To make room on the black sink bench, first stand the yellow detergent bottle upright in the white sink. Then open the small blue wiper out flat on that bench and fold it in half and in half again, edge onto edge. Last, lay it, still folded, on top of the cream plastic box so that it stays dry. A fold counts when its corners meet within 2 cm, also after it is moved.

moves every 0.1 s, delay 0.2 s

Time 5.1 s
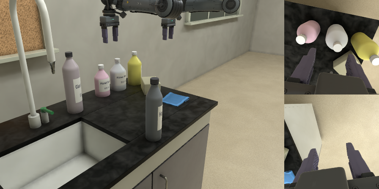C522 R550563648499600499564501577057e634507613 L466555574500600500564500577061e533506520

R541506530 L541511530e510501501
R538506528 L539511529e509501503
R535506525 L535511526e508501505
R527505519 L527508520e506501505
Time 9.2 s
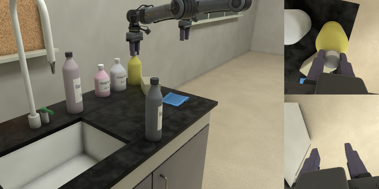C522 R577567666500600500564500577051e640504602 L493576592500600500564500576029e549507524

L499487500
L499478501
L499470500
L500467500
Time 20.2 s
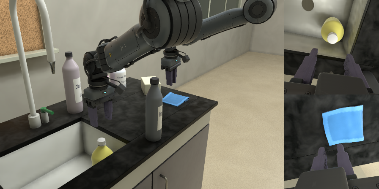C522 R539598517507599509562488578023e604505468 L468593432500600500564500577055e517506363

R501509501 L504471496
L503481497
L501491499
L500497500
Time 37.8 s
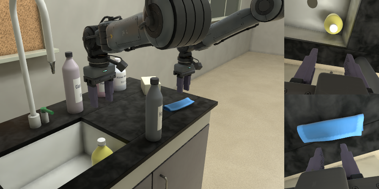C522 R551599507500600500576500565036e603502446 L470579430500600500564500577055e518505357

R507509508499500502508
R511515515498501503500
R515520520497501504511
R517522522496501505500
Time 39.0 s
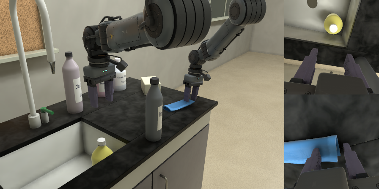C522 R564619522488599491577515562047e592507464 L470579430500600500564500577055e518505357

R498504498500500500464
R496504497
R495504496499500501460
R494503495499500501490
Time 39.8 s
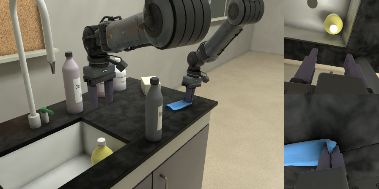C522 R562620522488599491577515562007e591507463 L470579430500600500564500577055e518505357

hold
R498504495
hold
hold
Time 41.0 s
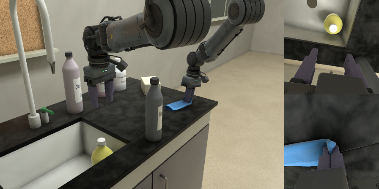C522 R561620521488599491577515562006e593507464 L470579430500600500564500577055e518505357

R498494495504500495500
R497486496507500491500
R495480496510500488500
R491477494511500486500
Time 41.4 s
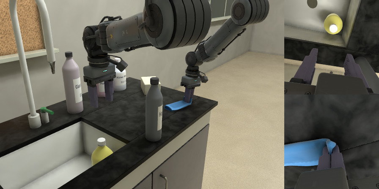C522 R561618520494600495578508562006e596506459 L470579430500600500564500577055e518505357

R487479490511500485500
R484483488512500485500
R483486485512500486500
R482488484512500485500
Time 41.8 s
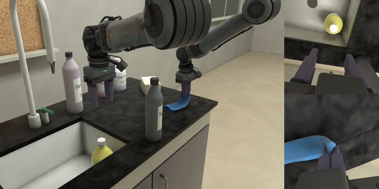C522 R556609517515598511577482561006e605505462 L470579430500600500564500577055e518505357

R481493483511500485500e473504542
R480500483511500485500
R481507484511500486500
R480512484511500487500
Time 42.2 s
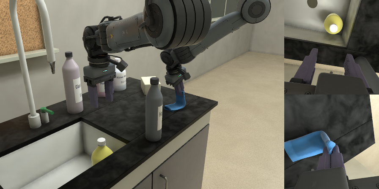C522 R548605510535590528570455556006e595506478 L470579430500600500564500577055e518505357

R484515488510500488500
R489517493508500490500
R495515496505500492500
R499510498503500495500
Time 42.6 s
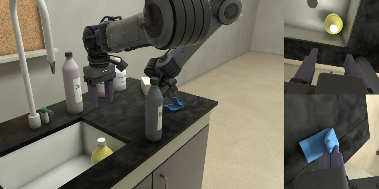C522 R540610504550576541560435547006e568505474 L469579430500600500564500577055e518505357

R501506499502500497522
hold
hold
hold
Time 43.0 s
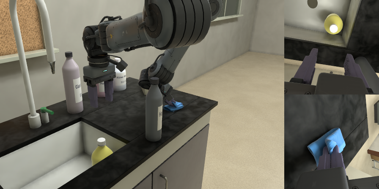C522 R540614504555571544555429544006e557503470 L470579430500600500564500577055e518505357

hold
hold
R499499499
R498498498500500501500
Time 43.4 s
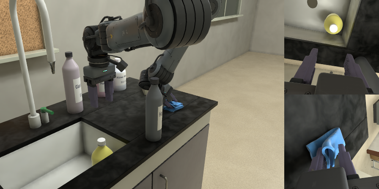C522 R540614503555571544555429544028e557503470 L470579430500600500564500577055e518505357

R495496495499500501500
R491493492498500502500
R487490491497500504503
R489486492495500506500
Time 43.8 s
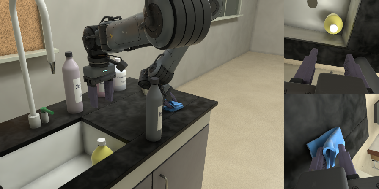C522 R538613502554572543556430545028e559504470 L470579430500600500564500577055e518505357

R493484492491500510512
R498485494487500515500
R502486498485500519521
R504488501484500521500
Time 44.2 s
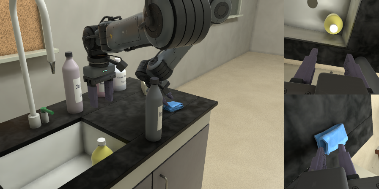C522 R533607498544583535564444552028e577507474 L469579430500600500564500577055e518505357

R504490502483500522521e555496461
R505492502484500521500e536493448
R506494503487500517500
R505496502491501512500
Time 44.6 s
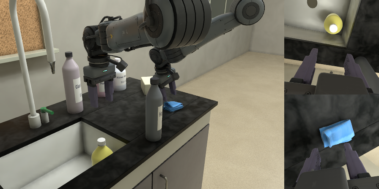C522 R535602498516598512576480562050e600506459 L470579430500600500564500577055e518505357

R503498501495501507500
hold
hold
hold
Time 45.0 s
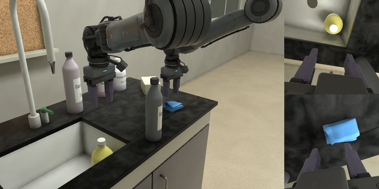C522 R537600498500600500578500562050e599504447 L470579430500600500564500577055e518505357

R498505500502500498496
R497512500504500495494
R497520501506501492500
R497525502508501491500
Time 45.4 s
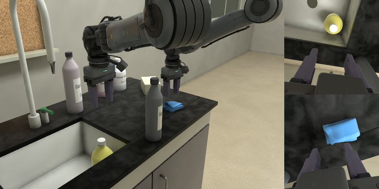C522 R536602498502600502578497562050e599505451 L470579430500600500564500577055e518505357

R498525502506500492500
R499522502504500495500
R499519501
R499518499
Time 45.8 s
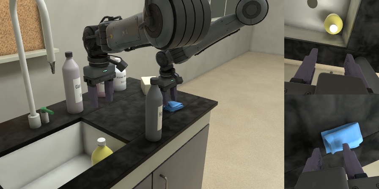C522 R535612499514598511577482561044e591507461 L469579430500600500564500577055e518505357

R499513499
R500508500500500500483
R501504501
R502502501500500500466
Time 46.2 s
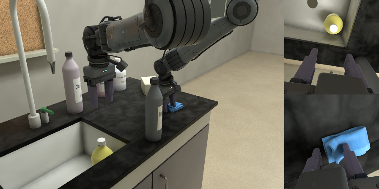C522 R535619499515598512577481560044e587507462 L470579430500600500564500577055e518505357

R504501502
R504501503500500500460
R503501501499500501469
R502502500
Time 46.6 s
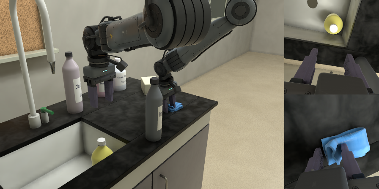C522 R536619500516598512577480560024e588507462 L470579430500600500564500577055e518505357

R503503500
R504503500
hold
R504503501
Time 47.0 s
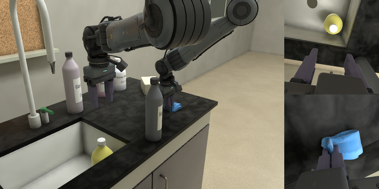C522 R536619501515598512578481560007e589507462 L469579430500600500564500577055e518505357

hold
R504503500
hold
hold
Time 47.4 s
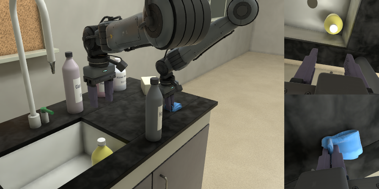C522 R537619501514598512578482560007e589507461 L469579430500600500564500577055e518505357

R505500501499500501500
R507496502498500502500
R509490504495500505500
R509481508494499507500
R509473511494498508500
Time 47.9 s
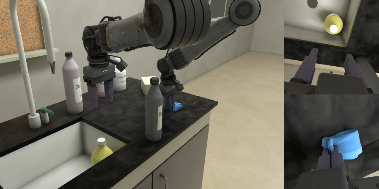C522 R538617502512599509578485561007e593507459 L470579430500600500564500577055e518505357

R506467514494497507500
R502461517496494504500
R498458520498492502500
R494461523500490501500
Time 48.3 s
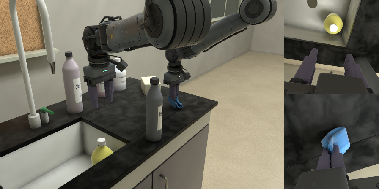C522 R541604507501600501577498564007e599505453 L470579430500600500564500577055e518505357

R490467526502487499500
R485476534505483498500
R482486541507480498500
R480493545508478498500
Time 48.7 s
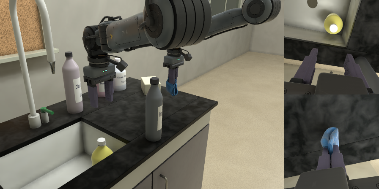C522 R538588518501600503564497576007e600505459 L470579430500600500564500577055e518505357

R479496547509477497500
R478498549510477497500
R478498549510477497500
R478497548510476498500
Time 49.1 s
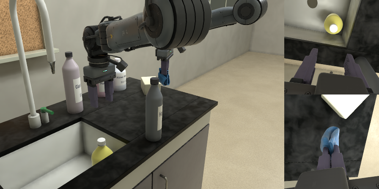C522 R529585538502599516536484592007e597506479 L470579430500600500564500577055e518505357

R478497547510476498500
R480498543509479497500
R482498538508482498500
R488498526506487499500
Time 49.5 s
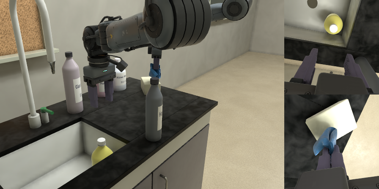C522 R520584559498595531502469595007e592502497 L470579430500600500564500577055e518505357

R494499515503492499500
R497500506501496499500
R498499502501498500500
hold
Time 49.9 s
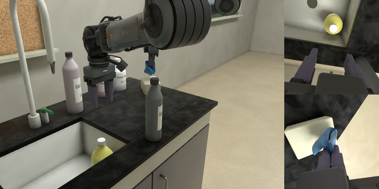C522 R515584569494593536486463592007e589499503 L470579430500600500564500577055e518505357

hold
hold
hold
hold
hold
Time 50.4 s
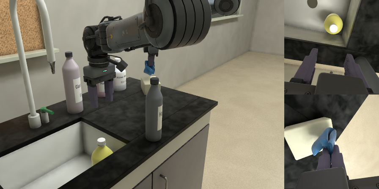C522 R515584569494593537485463592007e589499503 L470579430500600500564500577055e518505357

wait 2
R500504500501500500500
R500509499502500500500
R501516496502499500500
R501522492
R502523488499499499500
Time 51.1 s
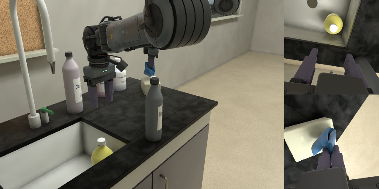C522 R515588568494592538486461591007e588499503 L470579430500600500564500577055e518505357

R502521486495500499500
R503518486492500499500
R503515486491500498500
R502511489492499498500
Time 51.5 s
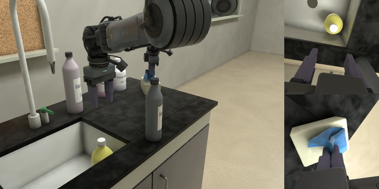C522 R516597563495595532485467593007e585500502 L470579430500600500564500577055e518505357

R500506492494499499500
hold
R501501499
hold
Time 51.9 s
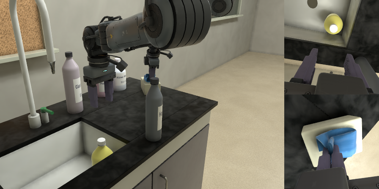C522 R517600559496597524484475596007e582500501 L470579430500600500564500577055e518505357

hold
R499500500499502500500
R497499500499504500500
R495498499500507500500
R494498499500510500500
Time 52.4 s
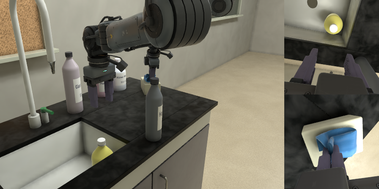C522 R516600559496597524487476596007e581500501 L470579430500600500564500577055e518505357

R494500500499511500500
R494501501499511500500
R496502500500509500500
R497501499500506500500
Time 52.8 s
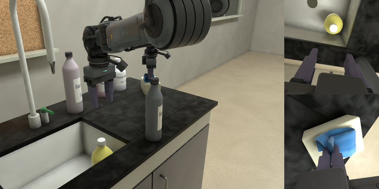C522 R514600559500597524500476597007e576500500 L470579430500600500564500577055e518505357

hold
hold
R500501500500501500500
hold
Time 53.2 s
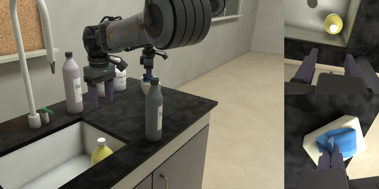C522 R513600559502597524507476597007e575500500 L470579430500600500564500577055e518505357

R500500500
R501500500500500500510
hold
hold
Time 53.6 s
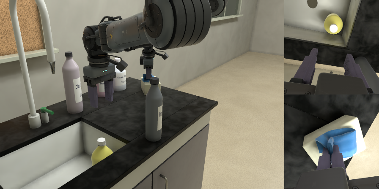C522 R513600559502597525507475597007e575500500 L470579430500600500564500577055e518505357

hold
hold
hold
R499500500499501500497
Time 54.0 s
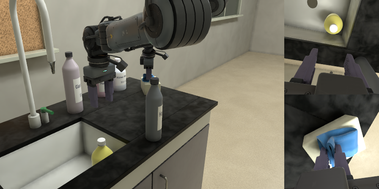C522 R513600559502597525507475597017e575500500 L470579430500600500564500577055e518505357

hold
R500500500500500500500
R501500500500500500509
hold
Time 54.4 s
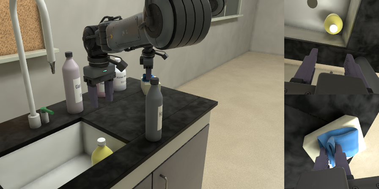C522 R513600559502597524508476597016e574500500 L470579430500600500564500577055e518505357

hold
R500500500500500500526
R500500498
R499500497500500500524
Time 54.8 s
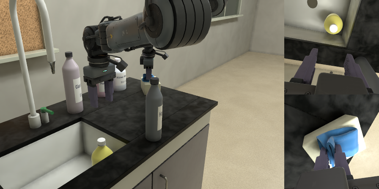C522 R513600559502597524508476597030e574500500 L470579430500600500564500577055e518505357

R499501493
R499500491
R500500490
R499500491
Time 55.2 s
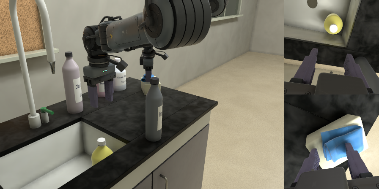C522 R513600556502597524508476597054e575501498 L470579430500600500564500577055e518505357

R499500492
R500499493
R500495496499500500500
R500489499498500500516
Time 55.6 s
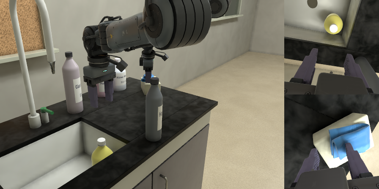C522 R512600553502597524508476597054e577502496 L470579430500600500564500577055e518505357

R501478500495500500500
R504468500491500501526
R507461500488500501500
R511460500487500501500
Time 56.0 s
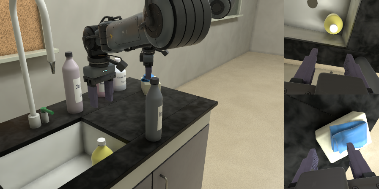C522 R513591552501599516508484598074e580503494 L470579430500600500564500577055e518505357

R510468500490500501500
R508480499493500500500
R504491499
hold
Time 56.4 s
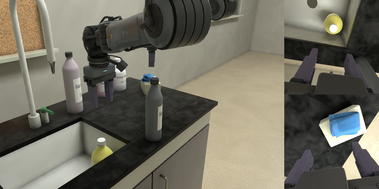C522 R517577552500600501508499600080e576505488 L470579430500600500564500577055e518505357

R499500500499500500500
hold
hold
R500502500500504500503
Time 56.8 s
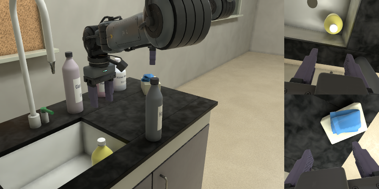C522 R517576552500600500508500600080e575504488 L470579430500600500564500577055e518505357

R498504501500510500504
R496508502500518500500
R495511503500524500506
R496513503500527500500
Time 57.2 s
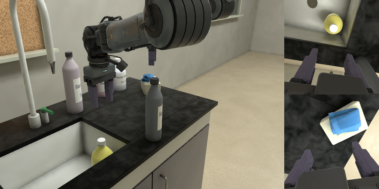C522 R516578553500600500523500597083e574504488 L470579430500600500564500577055e518505357

R495513504501528500500
R495513504501529500500
R494512504500528500504
R495513503500528500500
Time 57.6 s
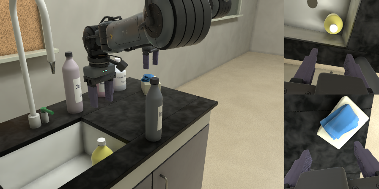C522 R514584554500600500562500579086e571504489 L470579430500600500564500577055e518505357

R495513504500528500500
R495513503500528500500
R494512504500528500500
R496513503500525500500
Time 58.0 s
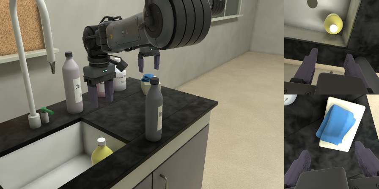C522 R512590556500600500589500546090e565502490 L470579430500600500564500577055e518505357

R497514502501520500500
R498516501501512500500
R499517501500505500500
R500517501
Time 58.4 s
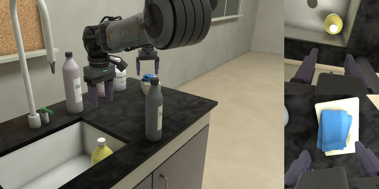C522 R510596557500600500599500517090e559499493 L470579430500600500564500577055e518505357

R500517500
R500513500
R500508500500499500490
R500504500
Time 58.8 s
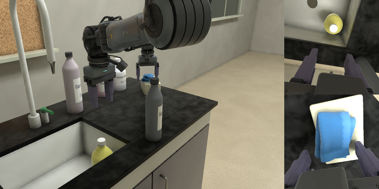C522 R510603557500600500599500516090e555496498 L470579430500600500564500577055e518505357

R501501500500500500478
R503500501
R505500501500500500471
R505500501
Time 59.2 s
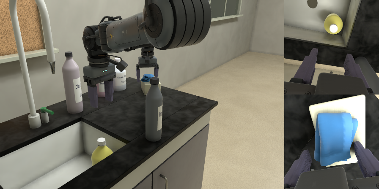C522 R511604557500600500599500516073e555496499 L470579430500600500564500577055e518505357

R505500501500500500490
R505500501500500500490
R505500501500500500503
hold
